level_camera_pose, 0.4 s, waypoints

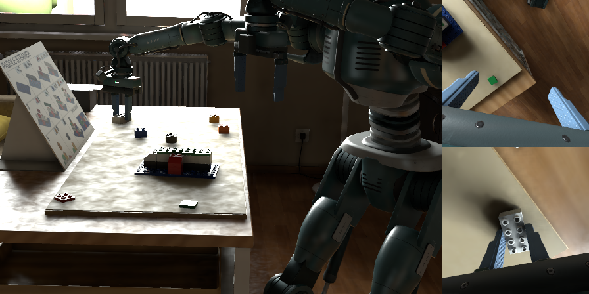R -294 488 2215, 0 100 0, -90 0 44, 31. L 83 266 1469, 0 100 0, 61 0 -79, 110. Base. Camera 520, 1 25 97, 100 -2 0
R427622804500600500410500544031 L521566617500600500561500421110 B500500500

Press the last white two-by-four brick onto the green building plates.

R427620804500600500410500544000
